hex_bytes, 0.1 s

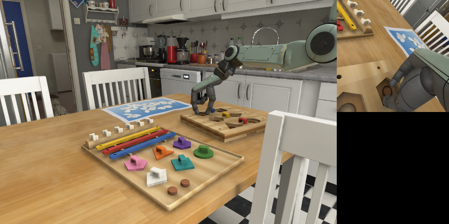R 142 273 941, 0 100 0, -93 0 37, 12, tips 19 35 149, 20 78 151, 8 53 87, -13 49 77. Camera 321, -1 28 96, 100 2 0

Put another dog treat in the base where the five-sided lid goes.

80080C799800800800E3A800800800800800800800800800800800800
